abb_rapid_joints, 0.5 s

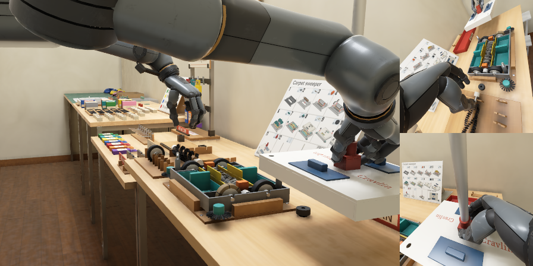R joints 3 63 -16 102 90 -38 15, 553 -302 982, -2 64 -77, 100 3 0, 25, tips 17 27 123, 25 69 125, 6 68 124, -14 43 57. L joints -3 78 -25 128 67 -40 -7, 447 259 973, 0 0 -100, -68 73 0, 38, tips 17 -20 123, 26 -74 124, 6 -74 124, -13 -40 67. Torso joints 796. Base. Camera 83 -846 1130, 34 93 -16, 94 -35 0
T_ROB_R: MoveAbsJ [2.9,62.5,-16.0,102.0,90.5,-38.5,15.1], vmax, fine, tool0;
T_ROB_R: g_MoveTo 25.4;
T_ROB_R: Set_thumb [17.3,26.5,123.2];
T_ROB_R: Set_index [25.5,68.6,124.5];
T_ROB_R: Set_middle [5.6,68.4,124.4];
T_ROB_R: Set_ring [-13.6,43.2,56.5];
T_ROB_L: MoveAbsJ [-2.8,78.2,-25.1,127.8,67.0,-39.7,-6.5], vmax, fine, tool0;
T_ROB_L: g_MoveTo 37.8;
T_ROB_L: Set_thumb [16.6,-19.7,123.5];
T_ROB_L: Set_index [26.1,-74.5,124.2];
T_ROB_L: Set_middle [5.6,-73.6,124.4];
T_ROB_L: Set_ring [-13.1,-40.4,66.7];
Set_torso [795.5];
Set_base [0.0,0.0,0.0];

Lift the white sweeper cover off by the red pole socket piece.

T_ROB_R: MoveAbsJ [6.5,52.4,-18.3,85.2,95.1,-39.7,-2.3], vmax, fine, tool0;
T_ROB_R: g_MoveTo 10.6;
T_ROB_R: Set_thumb [20.8,48.7,116.1];
T_ROB_R: Set_index [24.5,56.1,120.7];
T_ROB_R: Set_middle [5.6,57.9,120.6];
T_ROB_R: Set_ring [-13.5,43.3,56.6];
T_ROB_L: MoveAbsJ [-2.9,78.2,-25.1,127.9,67.0,-39.7,-6.5], vmax, fine, tool0;
T_ROB_L: Set_thumb [16.7,-19.5,123.5];
T_ROB_L: Set_index [26.0,-74.5,124.2];
T_ROB_L: Set_middle [5.6,-73.7,124.3];
T_ROB_L: Set_ring [-13.2,-40.4,66.8];
